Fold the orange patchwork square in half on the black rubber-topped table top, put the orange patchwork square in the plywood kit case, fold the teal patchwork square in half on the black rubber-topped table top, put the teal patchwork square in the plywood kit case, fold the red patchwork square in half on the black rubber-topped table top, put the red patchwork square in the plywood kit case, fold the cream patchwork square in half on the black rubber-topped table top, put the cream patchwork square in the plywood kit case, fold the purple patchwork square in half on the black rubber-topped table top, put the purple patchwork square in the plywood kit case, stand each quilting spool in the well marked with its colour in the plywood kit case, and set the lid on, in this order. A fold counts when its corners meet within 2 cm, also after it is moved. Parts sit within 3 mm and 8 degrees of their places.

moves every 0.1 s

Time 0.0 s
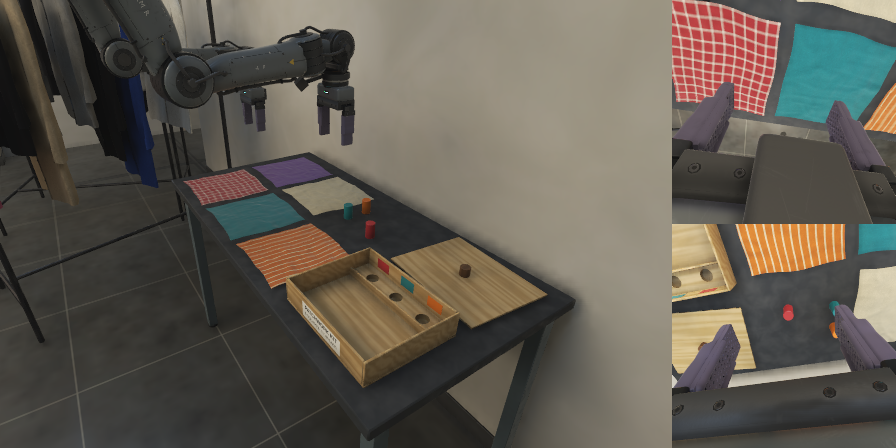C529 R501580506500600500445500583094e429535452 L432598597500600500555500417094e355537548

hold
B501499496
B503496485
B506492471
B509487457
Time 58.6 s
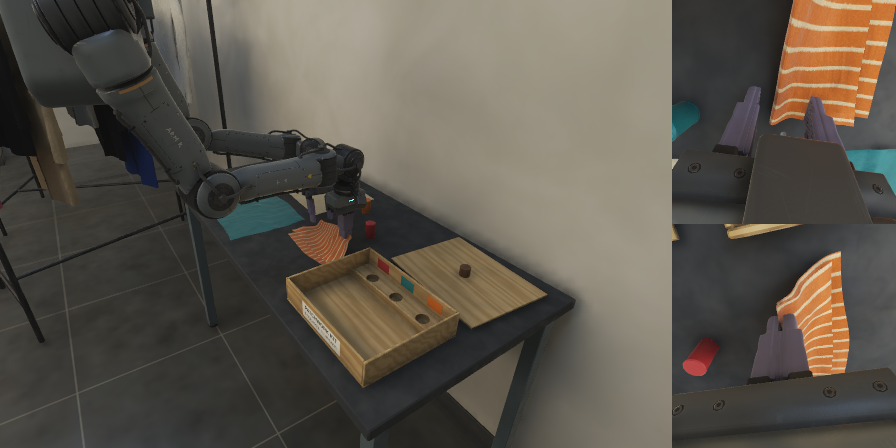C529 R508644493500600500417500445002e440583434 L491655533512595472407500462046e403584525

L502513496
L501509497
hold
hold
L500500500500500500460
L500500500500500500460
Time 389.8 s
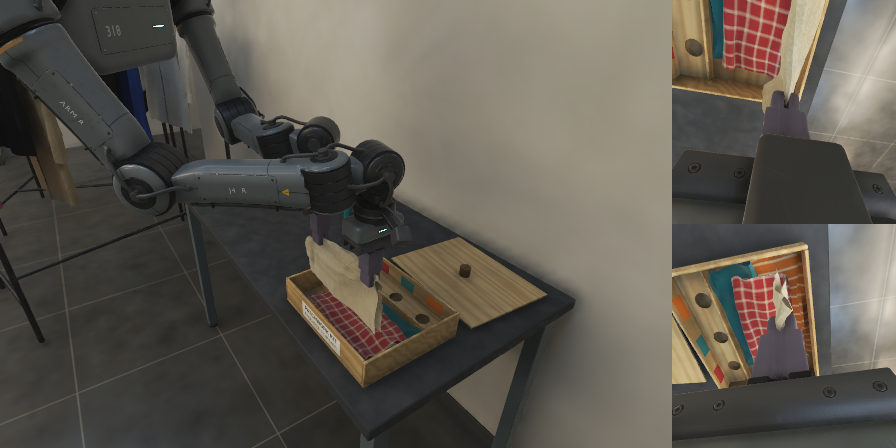C529 R517612398500600500417500445002e428565403 L494613433500600500416500445002e442567499

hold
hold
hold
hold
hold
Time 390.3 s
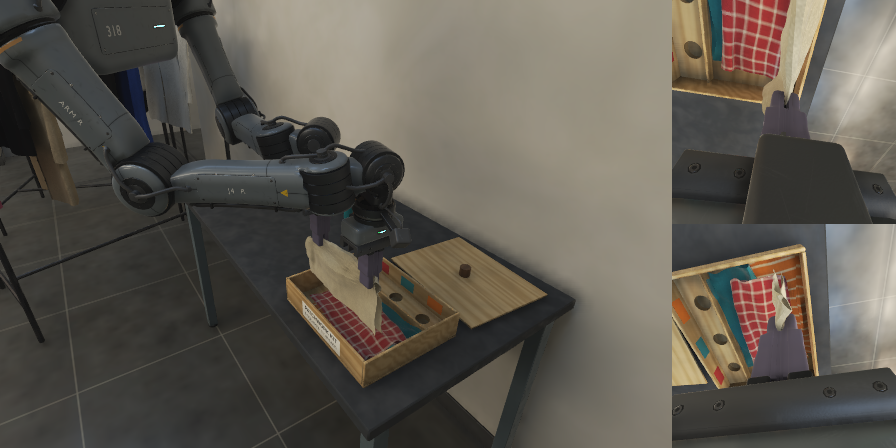C529 R516613398500600500416500445002e428565403 L493613433500600500416500446002e442567499

hold
hold
hold
hold
R499498503
R499497504
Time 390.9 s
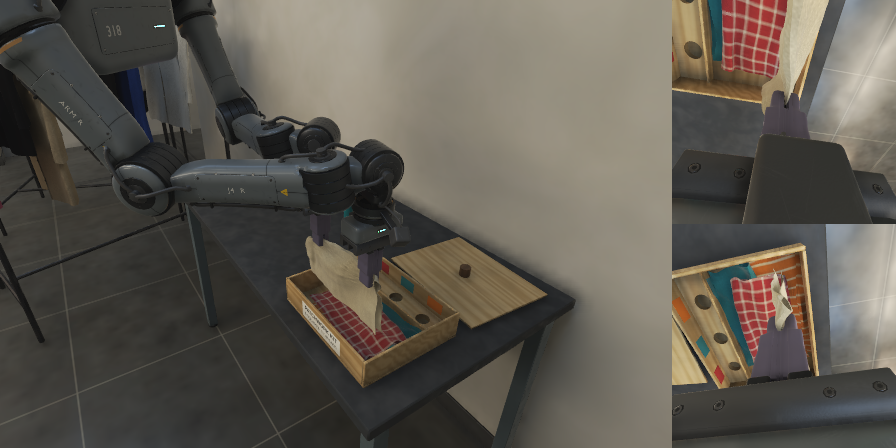C529 R516612399500600500416500445002e428565403 L493613433500600500416500446002e442567499

R499498503
hold
R500500500
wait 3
L499500500
hold
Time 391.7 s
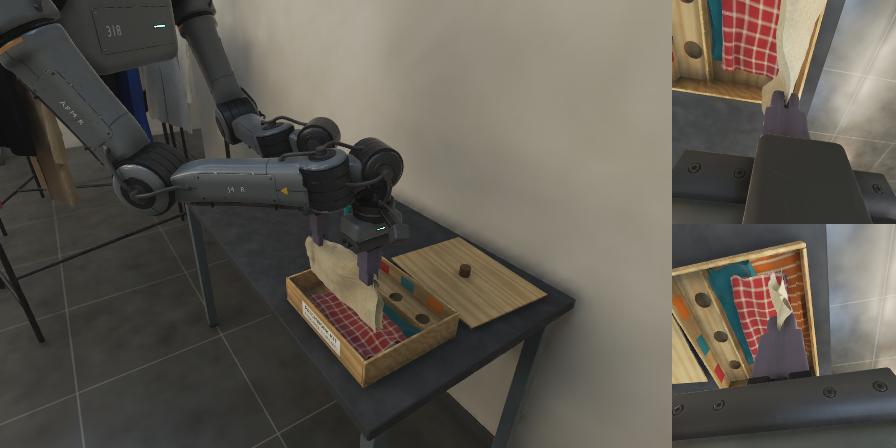C529 R516612399500600500416500445002e428565403 L493613433500600500416500446002e442567499

hold
hold
R500502500 L500501500
R500508500e500508500 L500507500e500508501
R500516500e500517500 L500516500e500517501
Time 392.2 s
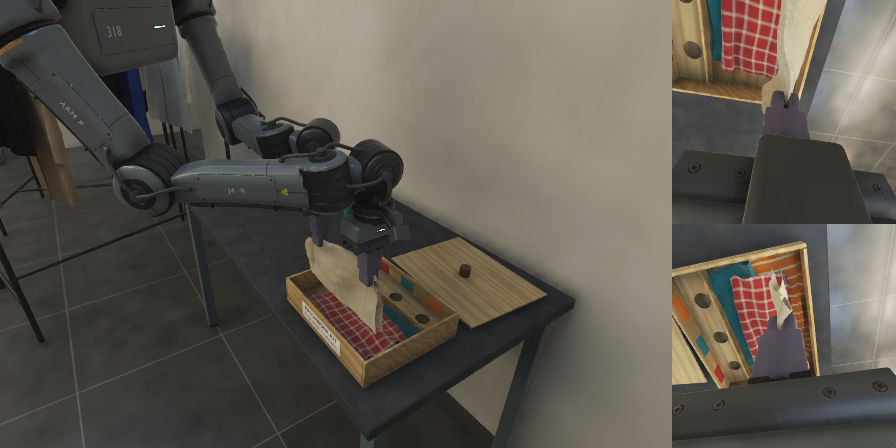C529 R516613399500600500416500445002e428566403 L493614433500600500416500446002e441568499

R499522500e500522500 L499522501e500522500
R500525500e499521499 L500525501e498522499
R501524500e499521499 L500525500e498521499
R500522500e500521500 L500522499e499521499
R500520500e500521501 L501519500e501521500
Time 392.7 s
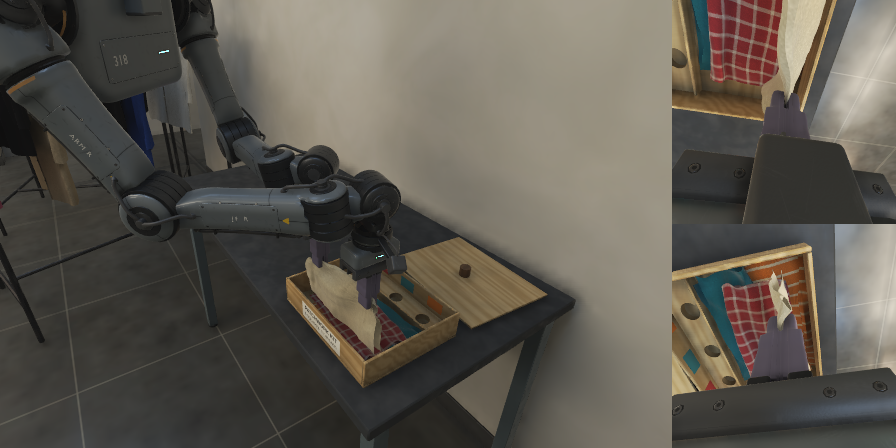C529 R516626399500600500416500445002e428578403 L493627433500600500416500446002e441580499

R500515500e501520502 L501514500e504520502
Re501513502 L500507500e503512502
hold
hold
R500501500
